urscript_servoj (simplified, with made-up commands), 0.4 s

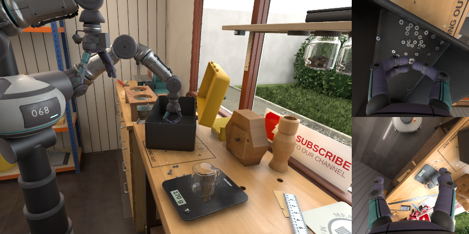R joints 143 -12 56 41 155 106 135, 324 23 357, 0 0 -100, 0 100 0, 83, tips 0 -50 96, 8 49 97, -8 49 97. L joints 137 29 -19 83 -8 -47 15, 337 393 100, 0 0 -100, -74 -68 0, 3, tips 0 8 85, 8 -7 85, -8 -7 85. Torso joints 390. Camera 722 -346 462, -42 83 -37, 89 46 3
right: servoj([2.4901, -0.2008, 0.9702, 0.7174, 2.7010, 1.8503, 2.3578])
right: rq_move(0)
right: set_thumb([0.000, -0.050, 0.096])
right: set_index([0.008, 0.049, 0.097])
right: set_middle([-0.008, 0.049, 0.097])
left: servoj([2.3834, 0.4980, -0.3303, 1.4534, -0.1463, -0.8178, 0.2632])
left: rq_move(244)
left: set_thumb([0.000, 0.008, 0.085])
left: set_index([0.008, -0.007, 0.085])
left: set_middle([-0.008, -0.007, 0.085])
set_torso([0.390])

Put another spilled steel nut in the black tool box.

right: servoj([2.4904, -0.2003, 0.9703, 0.7182, 2.7011, 1.8500, 2.3580])
left: servoj([2.3944, 0.4964, -0.3335, 1.4531, -0.1485, -0.8279, 0.2593])
left: rq_move(219)
left: set_thumb([0.000, 0.012, 0.083])
left: set_index([0.008, -0.012, 0.084])
left: set_middle([-0.008, -0.012, 0.085])
